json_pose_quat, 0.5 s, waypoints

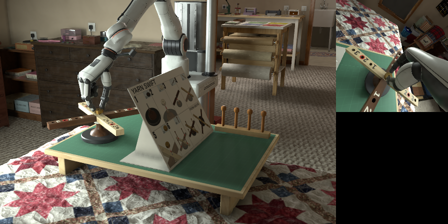R 780 -2 907, -4 1 -100, 90 -43 -4, 5, tips 23 49 175, 23 87 177, 9 64 99, -14 59 88, -31 57 80. Base. Camera 1986 886 1348, -86 -41 -30, -43 90 0
{"arm": {"position": [0.780, -0.002, 0.907], "rotation": [0.015, -0.845, -0.535, 0.011], "gripper": 0.005, "thumb": [0.023, 0.049, 0.175], "index": [0.023, 0.087, 0.177], "middle": [0.009, 0.064, 0.099], "ring": [-0.014, 0.059, 0.088], "little": [-0.031, 0.057, 0.080]}, "base": [0.000, 0.000, 0.000]}

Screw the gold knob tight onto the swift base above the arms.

{"arm": {"position": [0.778, -0.002, 0.902], "rotation": [0.017, -0.845, -0.534, 0.013], "gripper": 0.007, "thumb": [0.000, 0.048, 0.176], "index": [0.043, 0.085, 0.178], "middle": [0.009, 0.063, 0.099]}}
